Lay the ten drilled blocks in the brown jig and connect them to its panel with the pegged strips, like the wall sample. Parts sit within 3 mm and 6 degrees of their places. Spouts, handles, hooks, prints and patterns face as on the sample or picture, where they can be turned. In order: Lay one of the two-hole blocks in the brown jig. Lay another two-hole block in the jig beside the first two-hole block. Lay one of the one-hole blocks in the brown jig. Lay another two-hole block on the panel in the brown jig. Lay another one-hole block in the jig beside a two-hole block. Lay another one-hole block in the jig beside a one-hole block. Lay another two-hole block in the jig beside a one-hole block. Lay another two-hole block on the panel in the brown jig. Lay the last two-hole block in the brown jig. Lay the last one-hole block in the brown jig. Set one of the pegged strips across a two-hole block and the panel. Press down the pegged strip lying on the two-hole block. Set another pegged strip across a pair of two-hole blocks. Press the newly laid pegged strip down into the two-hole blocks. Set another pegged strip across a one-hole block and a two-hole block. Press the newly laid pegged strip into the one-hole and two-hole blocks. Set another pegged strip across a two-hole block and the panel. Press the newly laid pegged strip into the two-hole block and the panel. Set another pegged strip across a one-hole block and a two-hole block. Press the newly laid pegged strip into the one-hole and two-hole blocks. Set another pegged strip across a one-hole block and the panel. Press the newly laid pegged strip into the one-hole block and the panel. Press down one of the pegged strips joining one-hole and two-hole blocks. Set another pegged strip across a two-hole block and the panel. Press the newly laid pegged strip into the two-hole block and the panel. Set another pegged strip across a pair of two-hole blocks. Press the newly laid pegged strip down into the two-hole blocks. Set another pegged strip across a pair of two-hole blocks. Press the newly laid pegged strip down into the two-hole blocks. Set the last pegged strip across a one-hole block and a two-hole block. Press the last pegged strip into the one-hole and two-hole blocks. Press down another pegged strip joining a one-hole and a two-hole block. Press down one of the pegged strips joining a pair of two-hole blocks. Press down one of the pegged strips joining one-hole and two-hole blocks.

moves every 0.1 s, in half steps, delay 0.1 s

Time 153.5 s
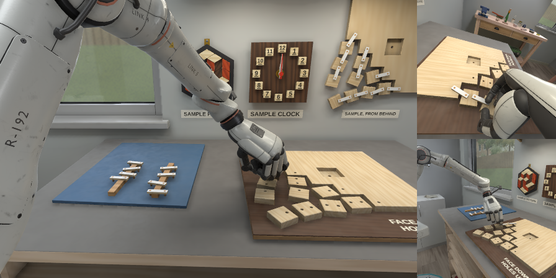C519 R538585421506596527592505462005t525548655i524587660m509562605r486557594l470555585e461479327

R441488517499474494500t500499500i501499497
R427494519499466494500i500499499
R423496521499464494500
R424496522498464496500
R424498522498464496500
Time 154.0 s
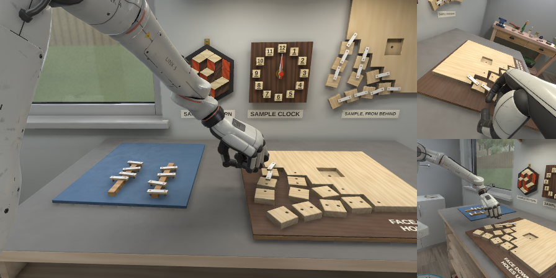C519 R521583426503596527599500488006t524547655i525586657m509562605r486557594l470555585e454474321

R426498520498464496500
R424498522498464496500
R424498522498462496500
R427498522498462496500
R424498522497464498500
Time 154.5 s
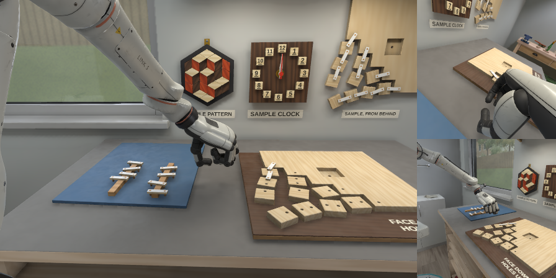C519 R500583433499597525597495522006t524547655i525586657m509562605r486557594l470555585e448472317

R423498524497464498500
R426498523495464496500
R426498523495464496500
R426498523495464496500
R427498522495464496500
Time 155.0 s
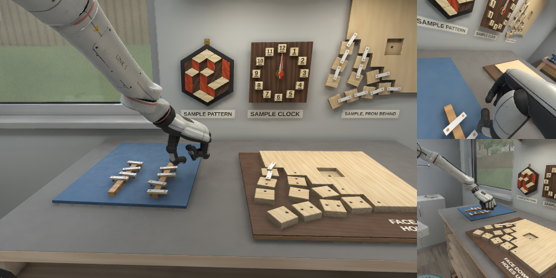C519 R482582438496598520586493550006t524547655i525586657m509562605r486557594l470555585e445471316

R426498523495464496500
R426498523495464496500
R426500523495464496500
R426498523492466497500
R426498523492466497500
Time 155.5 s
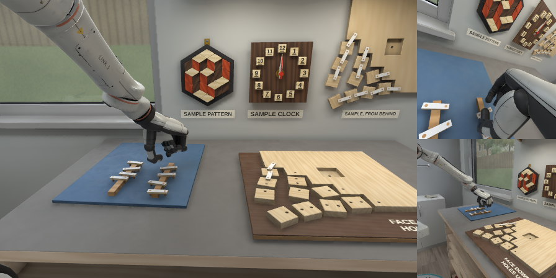C519 R459583445496599512561493579006t524547655i525586657m509562605r486557594l470555585e442472319

R425498525492464497500
R429502523492466497500
R429504523492466497500
R438512518494470498500
R457518512496478499500
